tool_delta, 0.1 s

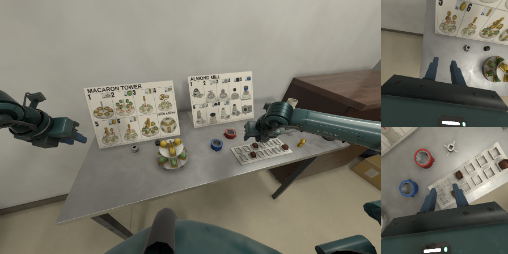R 272 397 404, 6 90 44, 100 -2 -9, 40. L -387 308 304, -7 88 46, 99 -1 17, 30. Base. Camera 502, 0 63 77, 100 0 0

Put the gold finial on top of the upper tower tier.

R511556511497500506500 L500500500
